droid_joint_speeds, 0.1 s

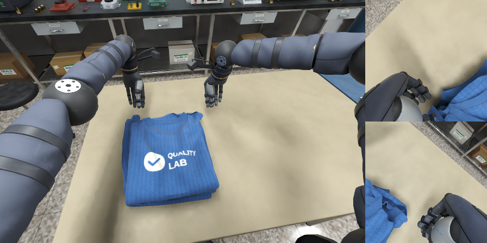R joints 107 33 -119 85 94 -62 50, 593 -177 103, -37 0 -93, 93 1 -37, 0, tips 12 45 122, 22 50 126, 3 53 125, -13 51 121, -27 53 109. L joints 89 -4 -109 13 110 -93 16, 638 106 92, -71 0 -71, -71 0 71, 26, tips 15 -26 124, 21 -67 126, 4 -68 125, -12 -68 121, -28 -70 109. Torso joints 637. Base. Head -7 49. Camera 128 -9 546, 66 -8 -75, -12 -99 0

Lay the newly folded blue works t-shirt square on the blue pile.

[0.00, -0.01, 0.00, 0.00, 0.00, 0.00, 0.01, 1.00, 0.000, 0.000, 0.000, 0.000, 0.000, 0.000, 0.000, 0.000, 0.000, 0.000, 0.000, 0.000, 0.000, 0.000, 0.000, 0.04, 0.06, 0.02, 0.03, -0.01, -0.03, -0.03, 0.73, 0.000, 0.000, 0.000, 0.000, 0.000, 0.000, 0.000, 0.000, 0.000, 0.000, 0.000, 0.000, 0.000, 0.000, 0.000, -0.001, 0.000, 0.000, 0.00, 0.00, 0.00]
